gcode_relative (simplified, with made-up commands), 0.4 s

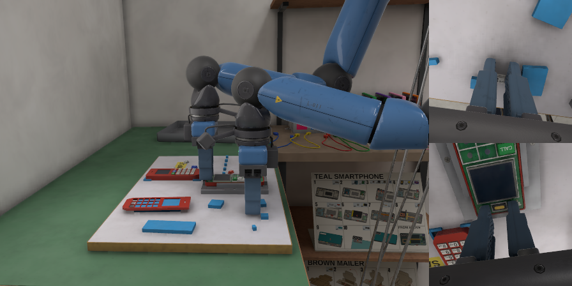R 500 -33 52, 0 0 -100, -2 100 0, 19. L 394 113 33, 0 0 -100, 3 -100 0, 14. Base. Camera 385 833 322, 11 -97 -22, -99 -10 -3

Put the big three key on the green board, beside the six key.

T1 G91 G1 X0.1 Y0.0 Z3.7
T2 G91 G1 X0.2 Y0.0 Z4.7 A0.0 B0.0 C0.0 S9.3
